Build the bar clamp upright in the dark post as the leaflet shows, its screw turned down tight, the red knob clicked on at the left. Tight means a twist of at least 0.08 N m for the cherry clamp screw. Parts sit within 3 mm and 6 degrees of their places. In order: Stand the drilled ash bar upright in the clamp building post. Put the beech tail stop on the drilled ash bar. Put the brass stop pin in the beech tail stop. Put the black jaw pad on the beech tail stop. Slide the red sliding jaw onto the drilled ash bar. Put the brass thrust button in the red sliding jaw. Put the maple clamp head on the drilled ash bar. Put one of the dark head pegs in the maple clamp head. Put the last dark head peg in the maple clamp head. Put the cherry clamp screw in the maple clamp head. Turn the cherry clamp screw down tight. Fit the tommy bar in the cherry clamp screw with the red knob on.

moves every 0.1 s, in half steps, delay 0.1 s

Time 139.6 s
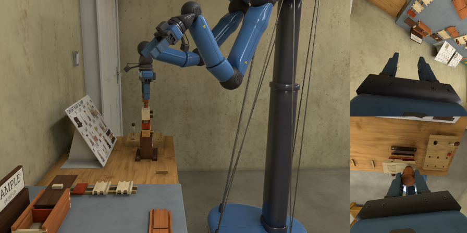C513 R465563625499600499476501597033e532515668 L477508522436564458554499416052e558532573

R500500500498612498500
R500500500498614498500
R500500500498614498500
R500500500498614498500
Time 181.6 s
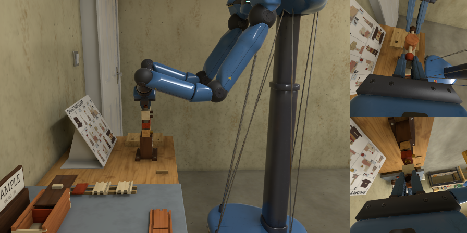C513 R465570636503573432600500504019e539547692 L466570614496566575600501505019e545548585

L499500514
R503500488
L501500512
hold
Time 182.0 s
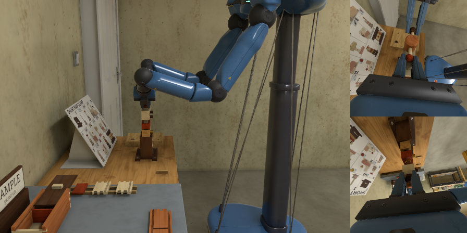C513 R464570635503573432600500504019e538547692 L465570614496566575600501505019e545548586

hold
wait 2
R503498488 L501500512
hold
R503498488 L501500512
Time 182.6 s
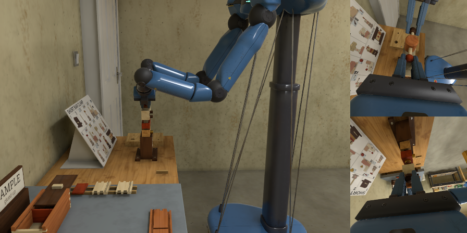C513 R465570635503573432600500504019e538547692 L465570615496566575600501505019e545548586

hold
hold
R501498490498498500511 L501500510502500500511
L501500508
R501500494498500500500 L501500506500500500500
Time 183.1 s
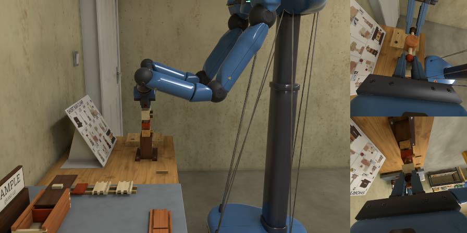C513 R464570635503573432600500505019e538547692 L465570615496566575600501505019e545548586

hold
R502500502500500500500 L500498500
R501498508 L499498494
R499500514 L501498488
